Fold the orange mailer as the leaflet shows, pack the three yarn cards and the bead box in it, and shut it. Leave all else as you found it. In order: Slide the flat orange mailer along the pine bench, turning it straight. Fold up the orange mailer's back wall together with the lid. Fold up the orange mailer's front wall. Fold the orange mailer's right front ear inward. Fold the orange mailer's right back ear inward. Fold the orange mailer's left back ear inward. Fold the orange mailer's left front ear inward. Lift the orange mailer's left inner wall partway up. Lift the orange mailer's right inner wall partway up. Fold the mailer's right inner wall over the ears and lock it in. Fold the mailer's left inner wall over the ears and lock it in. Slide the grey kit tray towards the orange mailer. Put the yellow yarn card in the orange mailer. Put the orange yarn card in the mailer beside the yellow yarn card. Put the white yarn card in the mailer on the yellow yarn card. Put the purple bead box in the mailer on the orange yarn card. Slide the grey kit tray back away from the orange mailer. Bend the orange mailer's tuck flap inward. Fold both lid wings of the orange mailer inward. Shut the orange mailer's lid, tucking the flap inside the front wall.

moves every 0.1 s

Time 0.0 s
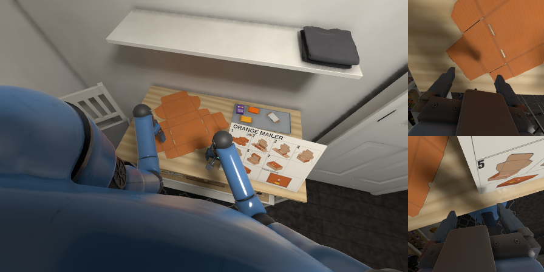C559 R514693326500600500593500464094e543648253 L428701365500600500593500464094e447650287

R500501500 L500501500
B500502500
B500506501
B499512503
B499518504
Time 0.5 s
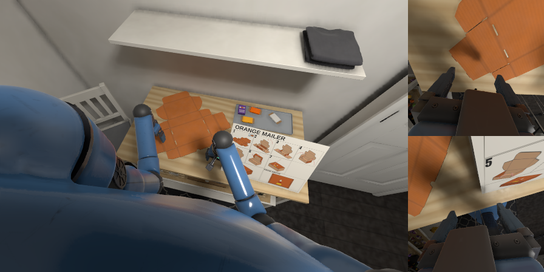C559 R514693326500600500593500464094e543648253 L427701365500600500593500464094e447650288

B499524505
B499529506
B498534507
B498539507
B498543508
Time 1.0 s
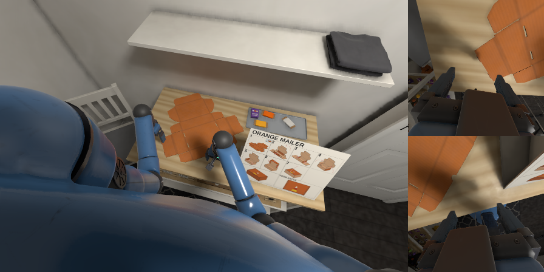C559 R514693326500600500593500464094e543648253 L428701365500600500593500464094e447650288

B498545509
B498548510
B497551511
B497552511
B497553511
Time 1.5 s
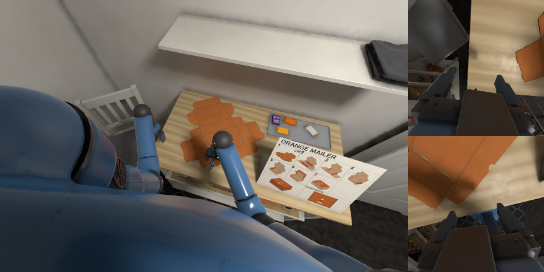C559 R514693326500600500593500464094e543648253 L428701365500600500593500464094e447649287

B498554511
B497554510
B497552510
B497550510
B498548510
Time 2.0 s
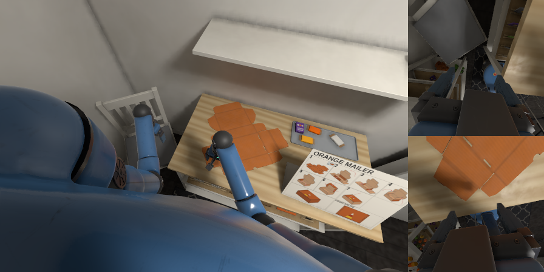C559 R514693326500600500593500464094e546648252 L428702365500600500593500464094e451649287

B498545509
B498541509
B498537508
B499533507
B499528505
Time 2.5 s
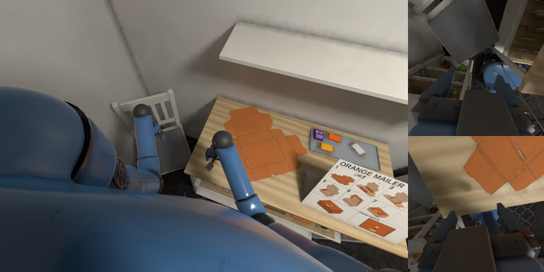C559 R514693326500600500593500464094e545648252 L428702365500600500593500464094e450650287

B499523504
B499517504
B499511503
B500505501
hold
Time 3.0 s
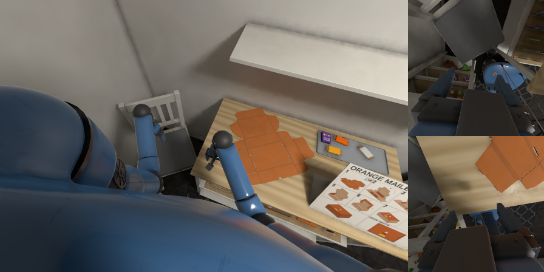C559 R515693326500600500593500464094e544648253 L428702365500600500593500464094e448650287

hold
hold
hold
hold
hold
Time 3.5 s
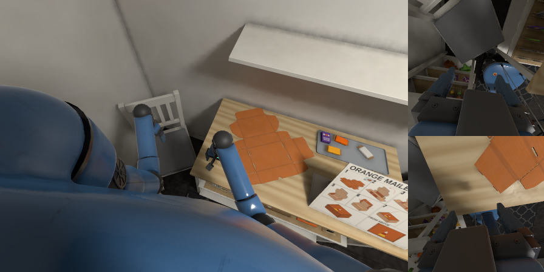C559 R514693326500600500593500464094e544648253 L428701365500600500593500464094e448650288

R500502500
R501506500e500505500 L501500500e500505501
R501510500e500510500 Le500510501
R500514500e500513501 L500500500e499513502
R499516500e500515501 Le499515503
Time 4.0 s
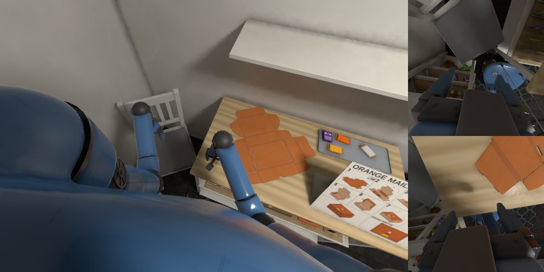C559 R514693326500600500593500464094e543648253 L428698365500600500593500464094e447649288

R499518500e500518500 Le499517503
R500519500e500519500 Le499518504
R500519500e500519500 Le499518505
R501518500e500518500 Le499517505
R500516500e500516500 Le499515504
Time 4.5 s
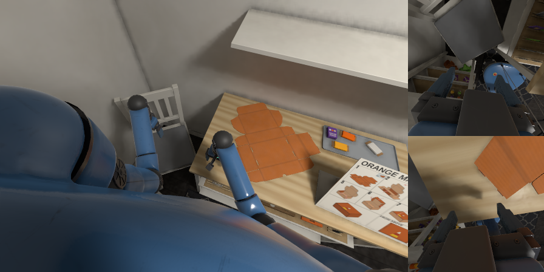C559 R514693326500600500593500464094e543647253 L428687365500600500593500464094e447648290

R500514500e500512500 L500502500e499512504
R500510500e500509500 Le499508503
R500506500e500505500
hold
hold
hold
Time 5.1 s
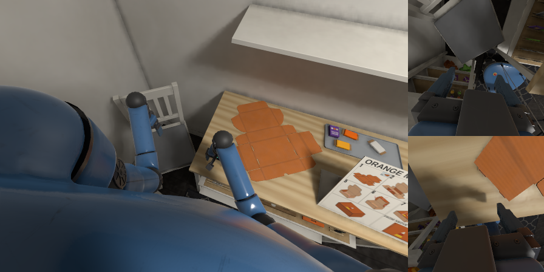C559 R514693326500600500593500464094e543648253 L428683365500600500593500464094e447649291

hold
R518501507503498500460 L516503498503498500460
R537501516507495499460 L532504497507495500460
R549501521509493499460 L544504495509493499460
R555501523510492499500 L549504495510492499500
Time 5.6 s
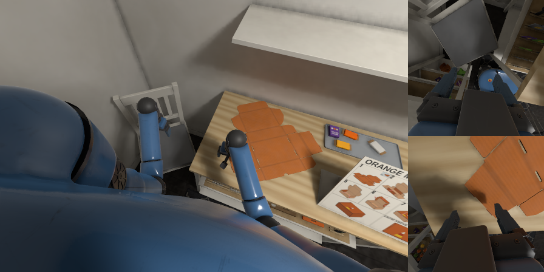C559 R527693332500600508595502470083e547649251 L440684364500600508595503470085e450650283

R557501525511492499460 L551505495511492499460
R556501525511493499460 L551506496511492499470
R556501525511493499460 L551506496511492498500
R557501525510492498460 L551506496510493498500
R557501526510492498500 L551506496510492499500
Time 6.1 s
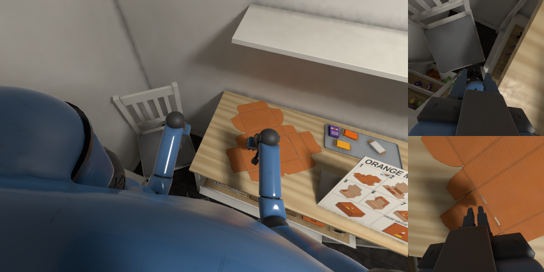C559 R558693346498596527599506485011e554649252 L468687362498596528599506486041e452652270

R557500526511492499500 L550506496511492499500
R557500526511492499500 L550506495511492499500
R557501525511493499500 L551505495511492498500
R556501525511493499500 L551505496511493498500
R556500526511492499500 L550505496510493499500
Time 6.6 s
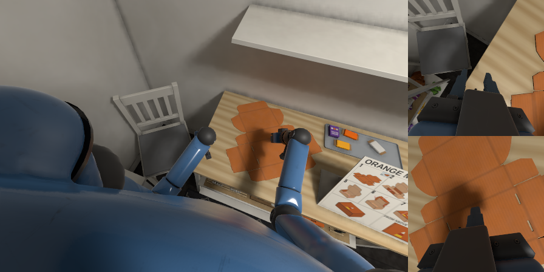C559 R592693362493588547600506503000e564646260 L498689360493587548600506504041e452652269

R557500526511492499500 L551505496510492499500
R557500526511492499500 L551506496510492499500
R557500526511493499500 L550506496510492499500
R554500524510493499500 L547505496510493498500
R542501519508495498500 L537505497508495498500
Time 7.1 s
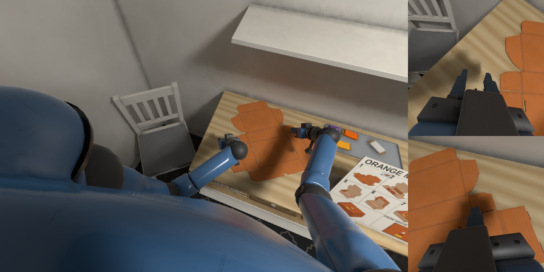C559 R619693375487578561598503517000e582634274 L523691358487578562598503518041e464650277

R530501514506497498500 L525506498505496499500
R523501511504497499500 L518506498504497500500
R522501511504497499500 L517505498504497500500
R520507509504500497500 L515509498503498499500
R514520506504507491500 L509519499
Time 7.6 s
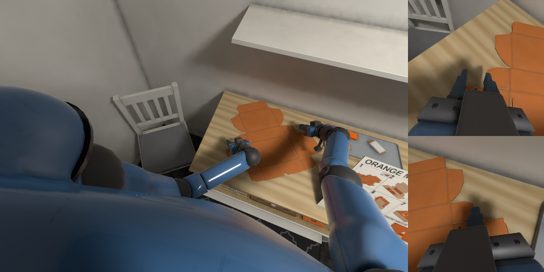C559 R633693381486573567598498522000e596619285 L534694357483572567597500524041e474648280

R508528504503510488500 L503524500
R502521502502507492500 L500518500500500500500
R500511501501504496500 L499511500
L500505499
hold
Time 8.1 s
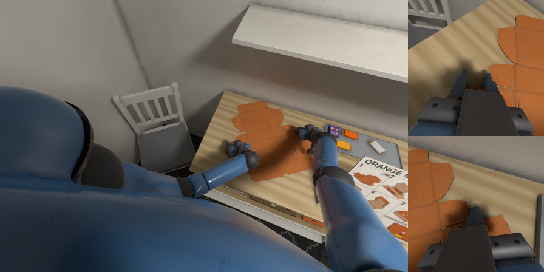C559 R636702382503571570598485510000e593621285 L536702357483572568597500524041e476648281

hold
R497503489499495507500 L495502495499502500500
R494502477498492513500 L490501492499505500500
R493501472498496510500 L486501492500506500500
R490502473499501505500 L485501494500505500500
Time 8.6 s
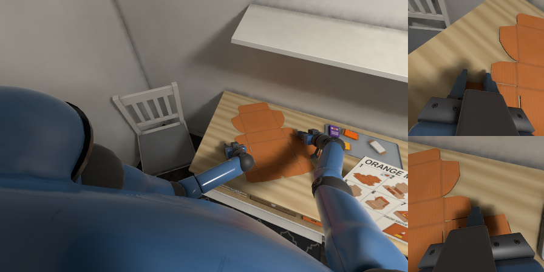C559 R633701373490572569599498516000e592626278 L531702354488572569598500518040e469649278

R487502472499504503500 L484501496500506500500
R485502470499506501500 L482501498500508500500
R483502468500508500500 L480501499500509500500
R480502467500509500500 L479501500500509500500
R477502467499510501500 L478502502500509501500
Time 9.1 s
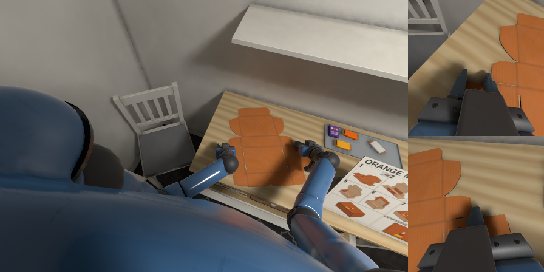C559 R624701356499572570600500503000e576644258 L521702354499572569600500502041e456651271

R475502468500510501500 L477502504500509501500
R473502471500509500500 L476501506500509500500
R471502474500509500500 L474501508500509500500
R469502476500510500500 L474501510500509500500
R468502478499510500500 L474501512500509500500
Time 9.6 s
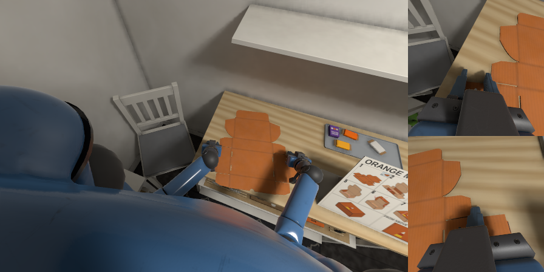C559 R611701343510571569599500486000e558651238 L509702357510572568599500486041e445651262

R467502481499509501500 L475501514501509500500
R467502484500508501500 L475501514501509500500
R468502486500508500500 L476501514500509500500
R470502488500508500500 L478502514500508500500
R472502490500507501500 L480501514500507500500
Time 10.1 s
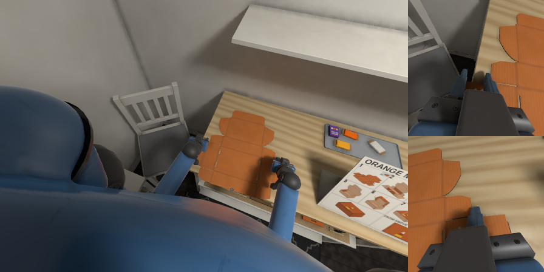C559 R594701334521572566595500470000e549651222 L495702365521572566595499470041e445650256

R476502492500505501500 L483501512500505501500
R483502494500504500500 L488501509501504501500
R490502497 L494501504
R495502499 L497502501
hold
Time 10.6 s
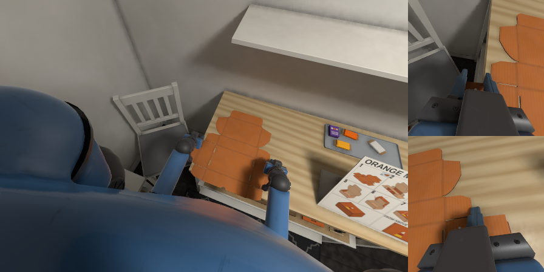C559 R586701331525572565593500464000e549650217 L489702368525572565593500464041e447650256

L500501500
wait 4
L501502501
hold
hold
L500502500
R500502499 B501499501
R499502497500501500500 L500502499499501500500 B502498502
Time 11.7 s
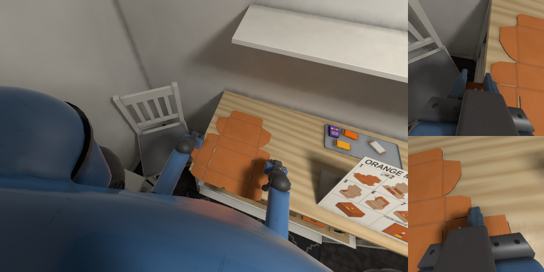C559 R586701331525572565593500464000e549650216 L490702368525572565593500464040e447650256

L500502499 B503498502
R500502499 L500502499
hold
hold
R500488505497495499540 L502490496500500500540
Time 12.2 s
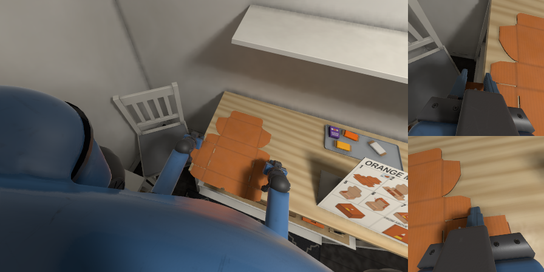C559 R585701330525572564593499464000e549650216 L490701367526572564593500463041e447650255

R500476511493489498540 L506481490501500500540
R501481520488481497540 L514485479502500500540
R501494526483474497540 L520495467502500499540
R501499530481470496540 L523498462502500499540
R500500530480469496540 L524499462502500499531
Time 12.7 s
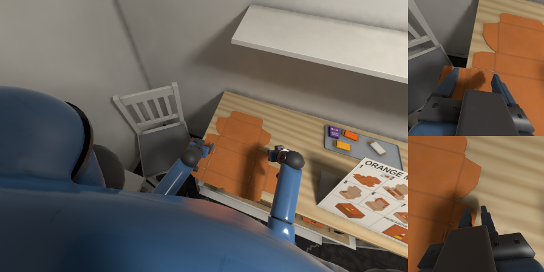C559 R585694341507585552599490503025e554651236 L498695354526570566593500463077e439648249

R500500530480470495540 L524499462503500498500
R500499529481470495540 L524499461503500498500
R501499529481470496540 L524499460502500499500
R501499529481470496526 L524499462502500499500
R501500528482472496500 L522500466502500498500
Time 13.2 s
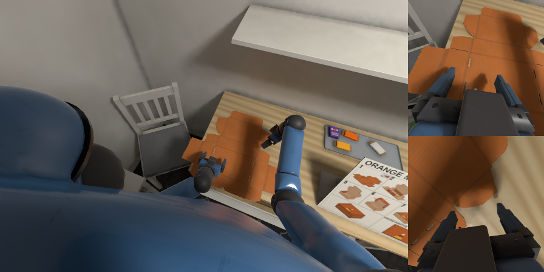C559 R585694359495599514576495564094e565641271 L512693331527565571593500464094e425646255

R501502525484475496500 L519502470
R502508522488481497500 L514508478501500499500
R503517518493489498500 L507516488
R503522513497495499500 L503520495
R501521506499498500500 L501521498
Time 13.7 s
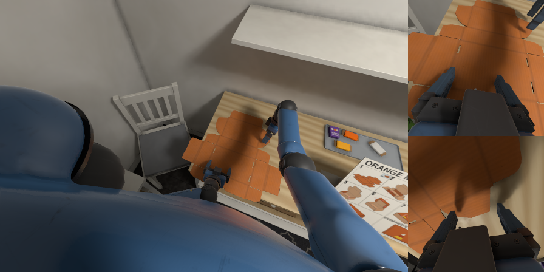C559 R587700369497600497558504582094e569622295 L517700323528564572593500464094e425647262

R499517498 L500519499
R497511492 L499514499
R496506490
R497503493 L497514501
R499502497499500500500
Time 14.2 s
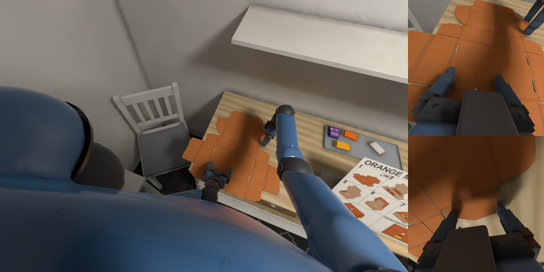C559 R586703366498600498558503582094e568624294 L518701324529562573593500463094e425647264

hold
hold
hold
R498502497
hold
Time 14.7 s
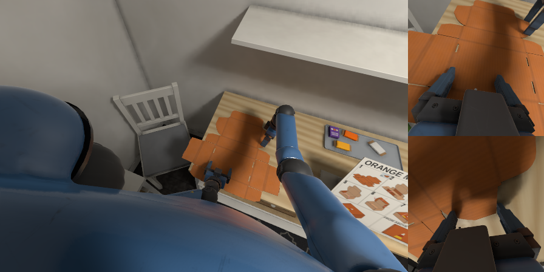C559 R586703366498600498558503581094e568625293 L518701324529562573593500463094e425647263

R498502497499501501500
R498500497
R498498497
R497496497499499501500
R497495497502499506500
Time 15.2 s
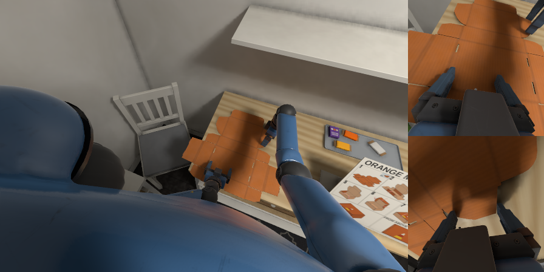C559 R586701365498600498559503581094e568627291 L518701323529562573593500463094e425647263

R497494496505499511500
R499493498508500512500
R500493499509500512500
R500494499508500512500
R499493500508500513500
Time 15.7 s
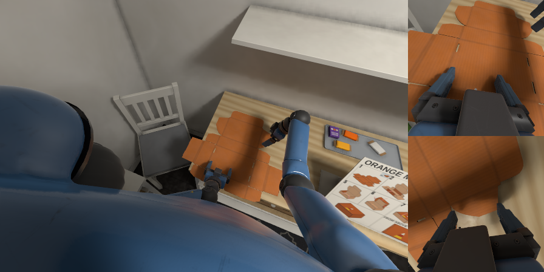C559 R585696363475596513558504582094e571633282 L518701324529562573593500463094e425647264

R498492500510501514500
R497492499511503514500
R497493500507506509500
R496495501502508503500
R496496502500510501500
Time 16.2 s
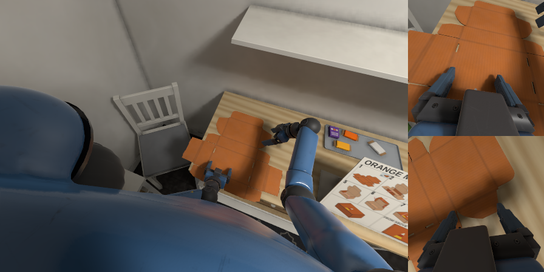C559 R583691363462588528565504576094e572638274 L518701324529562573593500463094e425647264

R496495503500511500500
R496493503500512500500
R496489502501511501500
R496484497504507504500
R496479493506502507481
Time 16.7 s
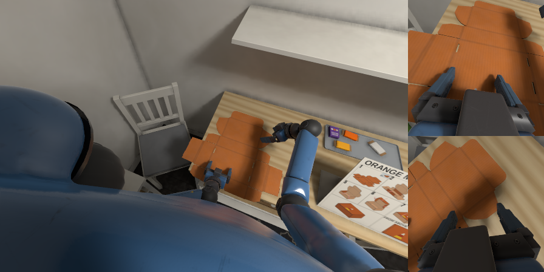C559 R581683362464585538577504564094e569642268 L518701324529562573593500463094e426647264

R498478491505495515500
R500479492504490523462
R499484493504488526500
R497490493504488526460
R493497492503487527471
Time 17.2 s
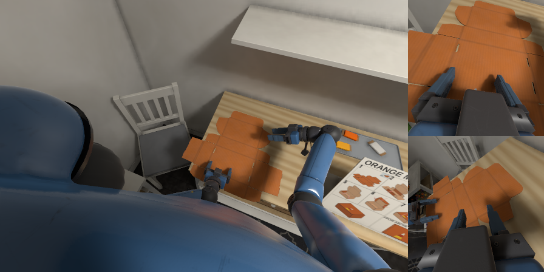C559 R579674357430562535560525576050e577639269 L518701324529562573593500463094e425647264

R490503492503488526480
R493509494503492519500
R496513496501495511500
R499511499
R500506501
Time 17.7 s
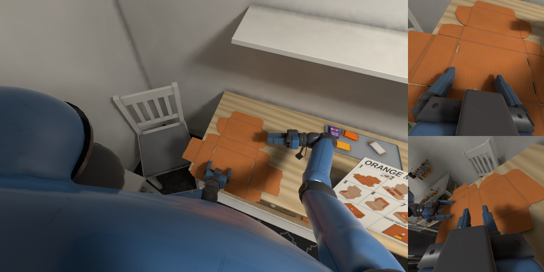C559 R576677353410536526539537584030e585632277 L518701324529562573593500463094e425647264

R500503501500500500500
hold
hold
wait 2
R501503503
R501504504
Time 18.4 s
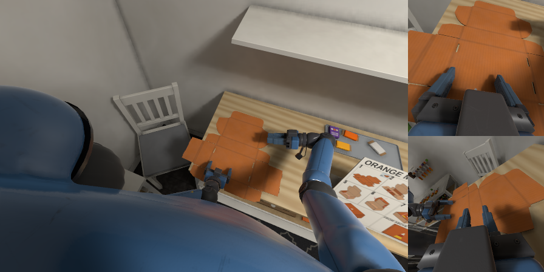C559 R576677354410536526539537584030e585632277 L518701324529562573593500463094e425647264

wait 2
R500503502
hold
R501503502500500499540
R503506504498499492540 L497513501
R506510507494499483540 L497511501
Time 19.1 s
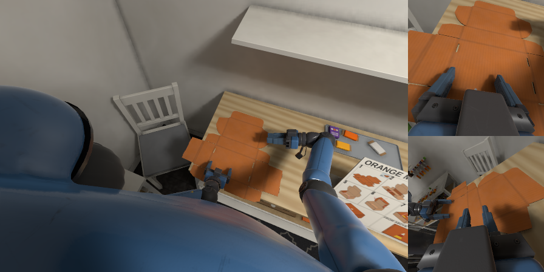C559 R577679354412541525540536584030e585632278 L518701324529562573593500464094e425647264

R508513510492499476540 L496510501
R508516511491498472540 L496508500497500501500
R509517511491498470538 L497507500
R510516512491498469500 L498505500498501501500
R510516511491498469500 L498503500
